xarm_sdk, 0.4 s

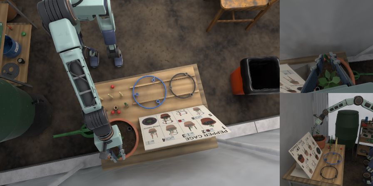R 829 226 244, 60 17 -79, 27 -96 0, 26. Base. Camera 688 327 1097, -17 0 -99, 3 100 0
arm.set_servo_cartesian([829.3, 225.5, 244.2, 179.9, -38.3, 15.6])
arm.set_gripper_position(157)
base.move(0.0, 0.0, 0.0)

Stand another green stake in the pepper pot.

arm.set_servo_cartesian([799.1, 212.6, 300.4, 180.0, -38.1, 15.1])
arm.set_gripper_position(213)
